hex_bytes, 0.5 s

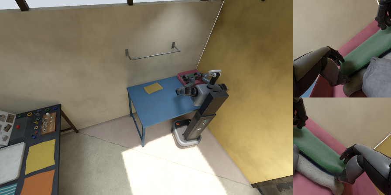R 925 1411 1757, -16 91 38, -37 -41 84, 46, tips 17 15 123, 26 79 124, 6 76 124, -15 74 122. L 729 1415 1682, -12 91 39, 28 41 -87, 47, tips 17 -15 124, 26 -79 124, 6 -78 124, -15 -74 122. Base. Camera 1469, 3 75 66, 100 -5 0

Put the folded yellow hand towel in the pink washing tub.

8107827B18DE7FF7F78557FD8248038007E480A80080080080181980080287D7B27208187F38667F97DC8047FF81D80880080F80F8017E77FC800800800
